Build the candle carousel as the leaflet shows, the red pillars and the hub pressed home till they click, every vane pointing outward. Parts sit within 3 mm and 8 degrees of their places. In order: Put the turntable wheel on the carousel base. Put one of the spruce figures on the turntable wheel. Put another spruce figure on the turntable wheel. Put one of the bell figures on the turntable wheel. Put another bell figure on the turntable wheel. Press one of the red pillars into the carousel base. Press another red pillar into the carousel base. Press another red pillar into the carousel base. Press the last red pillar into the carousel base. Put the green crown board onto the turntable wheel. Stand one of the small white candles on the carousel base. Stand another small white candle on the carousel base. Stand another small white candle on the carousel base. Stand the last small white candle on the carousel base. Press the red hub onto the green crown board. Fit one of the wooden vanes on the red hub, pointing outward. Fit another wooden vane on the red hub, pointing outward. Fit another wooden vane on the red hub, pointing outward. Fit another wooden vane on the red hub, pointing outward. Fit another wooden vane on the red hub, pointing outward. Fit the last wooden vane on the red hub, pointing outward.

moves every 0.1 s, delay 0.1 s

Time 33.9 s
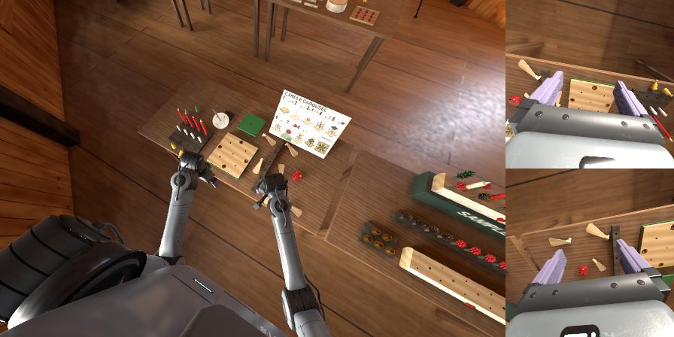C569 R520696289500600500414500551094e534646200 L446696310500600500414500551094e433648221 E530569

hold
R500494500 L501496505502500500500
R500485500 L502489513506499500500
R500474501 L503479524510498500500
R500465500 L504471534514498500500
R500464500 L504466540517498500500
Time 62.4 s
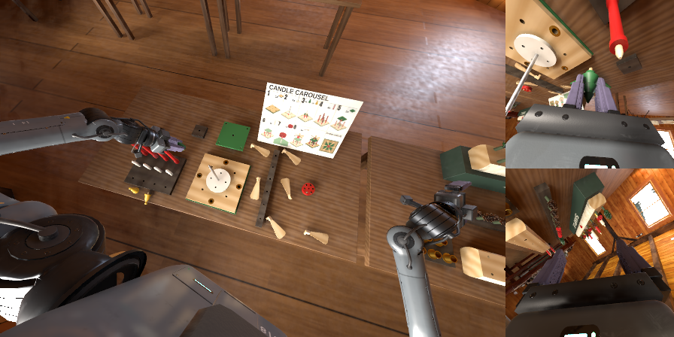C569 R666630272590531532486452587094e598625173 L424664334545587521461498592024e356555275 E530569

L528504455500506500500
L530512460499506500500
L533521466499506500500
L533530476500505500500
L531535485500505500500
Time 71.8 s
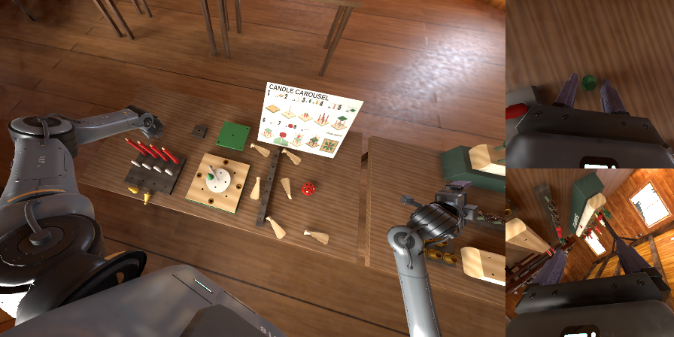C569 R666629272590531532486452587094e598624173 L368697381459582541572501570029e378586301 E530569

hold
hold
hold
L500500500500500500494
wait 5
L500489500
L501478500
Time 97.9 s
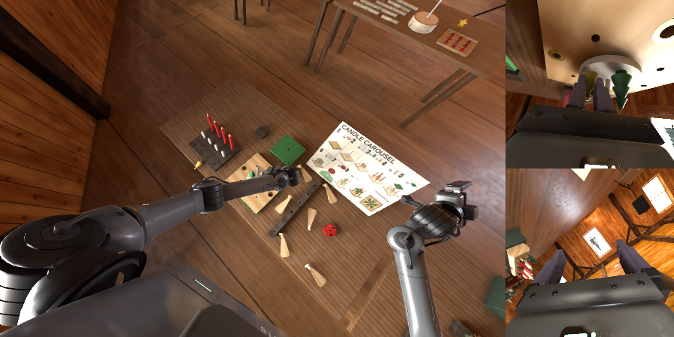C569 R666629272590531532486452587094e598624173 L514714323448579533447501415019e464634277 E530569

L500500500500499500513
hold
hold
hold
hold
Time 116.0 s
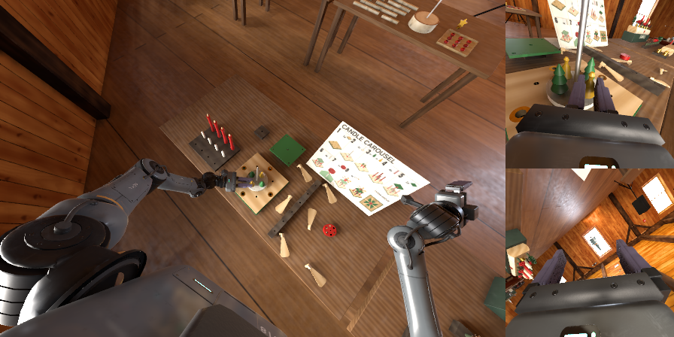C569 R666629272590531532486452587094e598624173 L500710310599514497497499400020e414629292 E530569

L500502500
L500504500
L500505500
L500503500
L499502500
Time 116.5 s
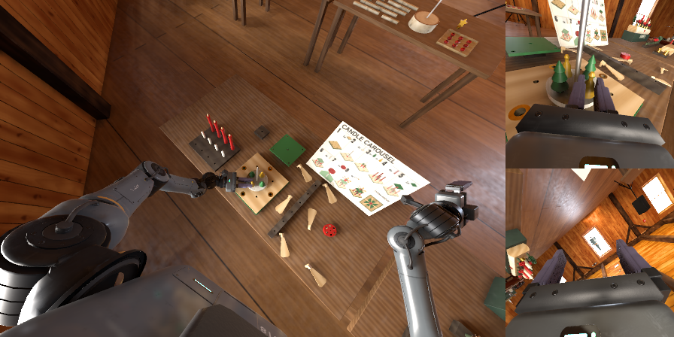C569 R666629272590531532486452587094e598624173 L500712310599514497497499400020e415630290 E530569

hold
hold
L500500500500500500518
hold
hold
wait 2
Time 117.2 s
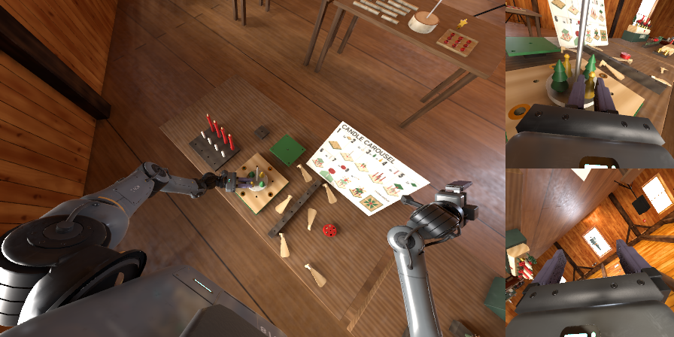C569 R666629272590531532486452587094e598624173 L500712310599514497497499400035e415631290 E530569

hold
hold
hold
L490498500
L478496501500500501500
L468495504500497503500
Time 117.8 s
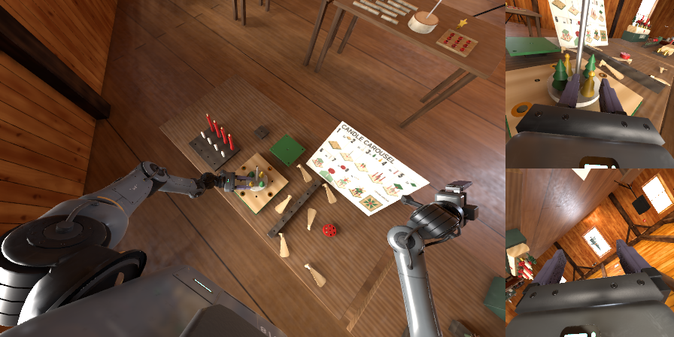C569 R666629272590531532486452587094e598624173 L496711310599514497497499400038e412629291 E530569

L465493509500493505500
L471491517499490507500
L478489524499487509500
L483488529499485511500
L484488529498485511500
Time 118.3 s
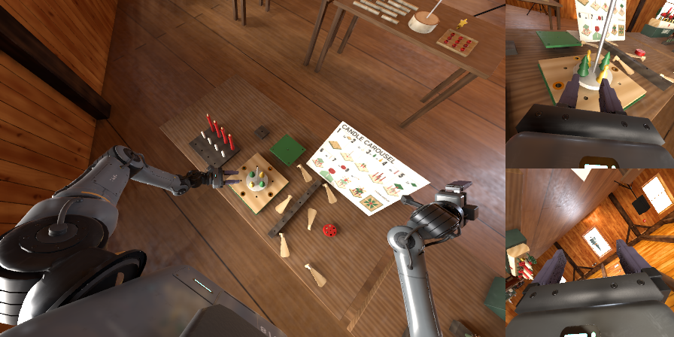C569 R666629272590531532486452587094e598624173 L480705322593531520521499402038e397613300 E530569

L485487529497486511500
L485487529497486510500
L485487530496485510500
L485487529495485510500
L485486529495486510500
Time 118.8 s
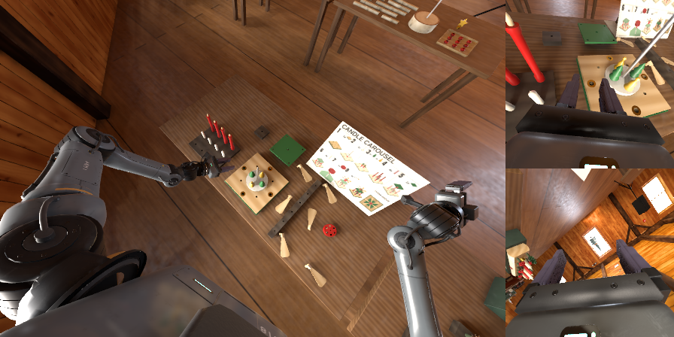C569 R666629272590531532486452587094e598624173 L473699337578548539546499411038e387597303 E530569

L484487529495486510500
L484487529494485509500
L484487528493485509500
L483487528493485509500
L484486528493485508500
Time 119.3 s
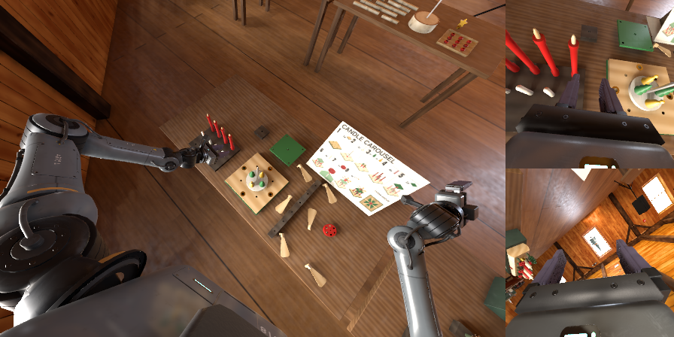C569 R666629272590531532486452587094e598624173 L464691353555566552569499427038e380586303 E530569

L484487527492486507500
L484487527491486507500
L483486527491485507500
L484486527491485507500
L484486526490485506500
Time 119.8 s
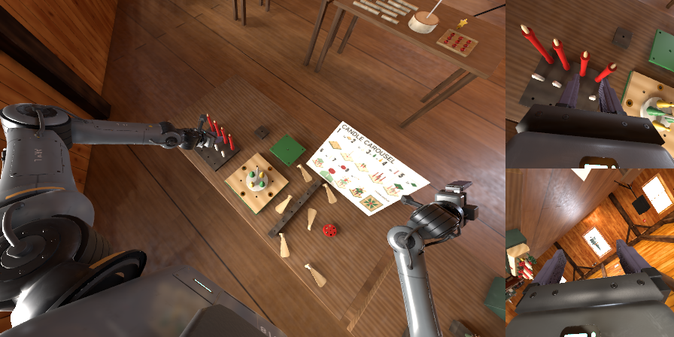C569 R666629272590531532486452587094e598624173 L455684368531580552586500449038e380579305 E530569

L485486526490485505500
L484486525490485505500
L485486524489485505500
L485487525489485504500
L485487525489486503500
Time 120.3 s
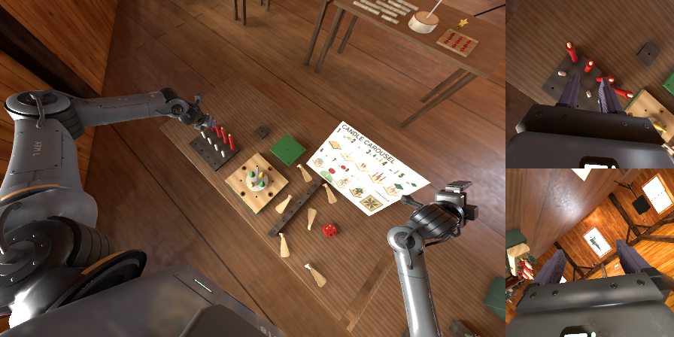C569 R666629272590531531486452587094e598624173 L446676382510591541597500476038e389576311 E530569

L486488522490487502500
L488491520491488502500
L492500514492490501500
L496508509494492501500
L497511504497496501500
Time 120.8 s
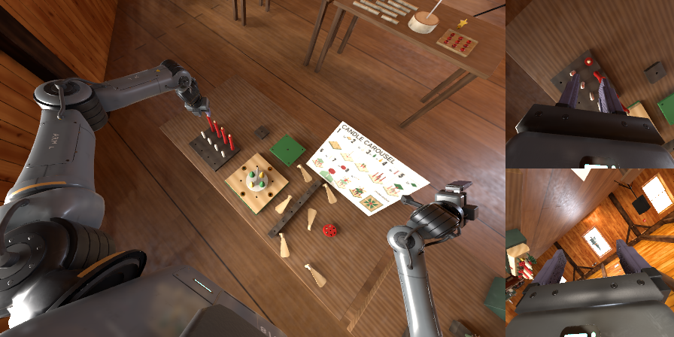C569 R666629272590531531486452587094e598624173 L440674391501596527600500497038e401577318 E530569

L499509501
L499505500500499500500
hold
hold
hold
hold
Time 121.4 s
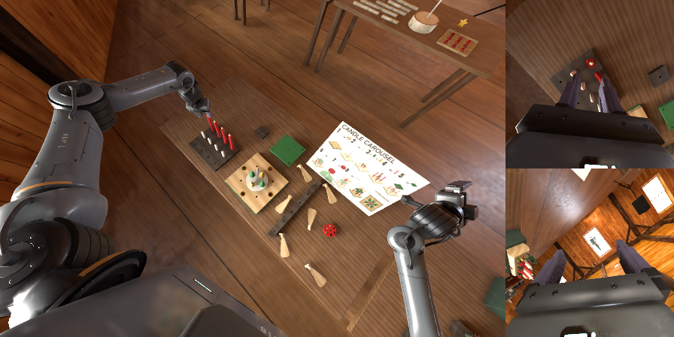C569 R666629272590531532486452587094e598624173 L440676392500597526600500499038e403578318 E530569

L500506507
L500513515500501500500
L501520517
L500525515
L500526510
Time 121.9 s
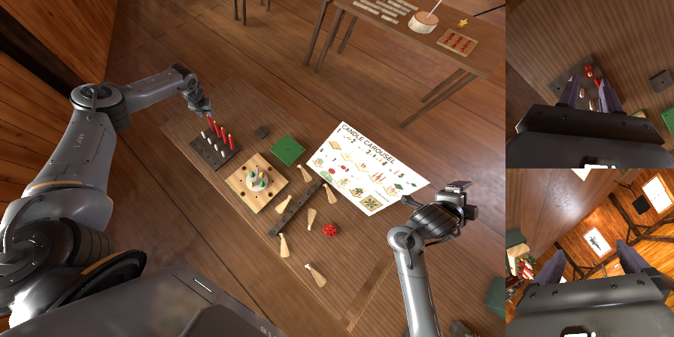C569 R666629272590531531486452587094e598624173 L440686399500597526600500498038e413584320 E530569

L500524507
L500517505
L500509503
L499504501
hold
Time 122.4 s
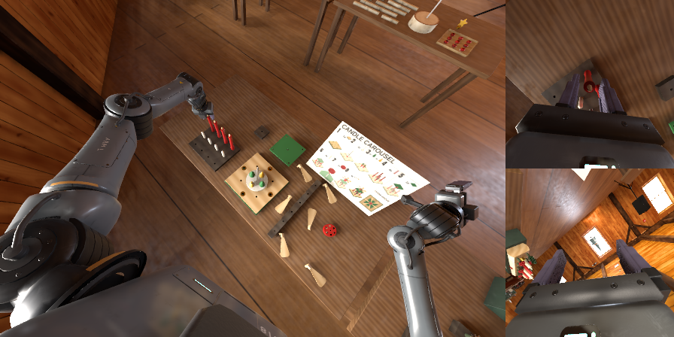C569 R666629272590531532486452587094e598624173 L440693401500597526600500498038e421590320 E530569

L500500500
hold
hold
L500500500500500500462
hold
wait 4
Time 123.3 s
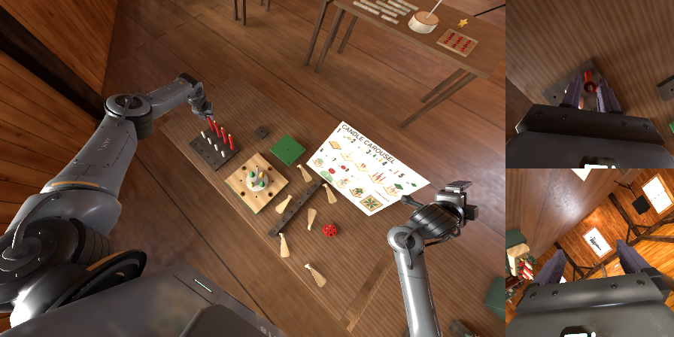C569 R666629272590531532486452587094e598624173 L440693401500597526600500498019e421590320 E530569

hold
hold
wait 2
L500490500
L500478500500501500500
L500464501500504500500
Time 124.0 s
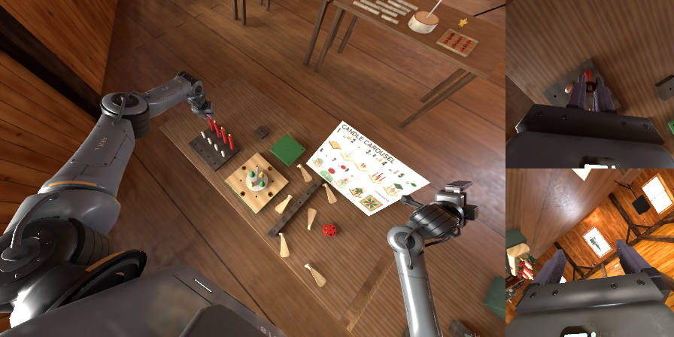C569 R666629272590531532486452587094e598624173 L440688400500597526600501497018e418586320 E530569

L501455501500508500500e477469501
L503450500500510499500
L506450499499511500500
L514453497499512500500
L525458495500513500500
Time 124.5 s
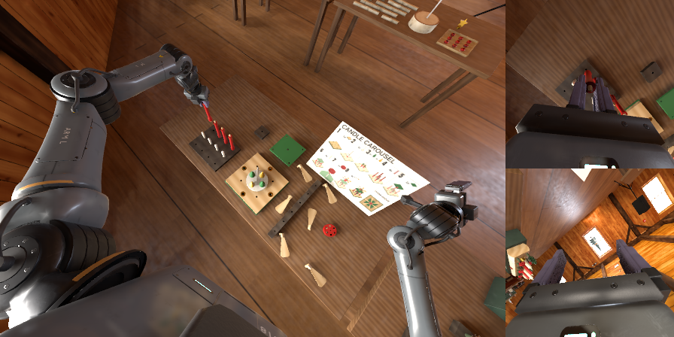C569 R666629272590531532486452587094e598625173 L445660400506596526597500476018e407571320 E530569

L536471493500512500500
L546486491499512500500
L551500490499512500500
L550510490500512500500
L548517488500512500500
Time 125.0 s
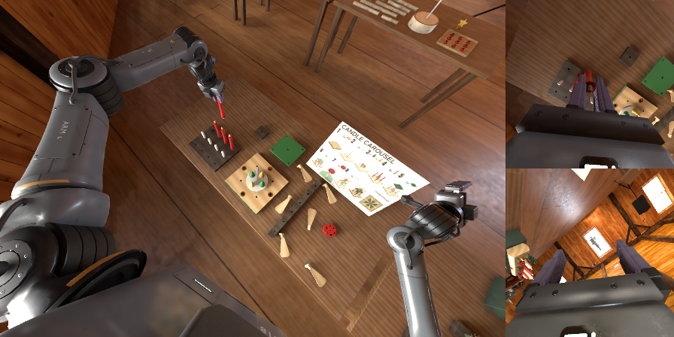C569 R666629272590531531486452587094e598624173 L468656395511597523590500456018e417569323 E530569

L547520485500512500500
L544520480500512499500e519508502
L540521474500512499500e514506501
L535520469500512500500
L532521464500512500500
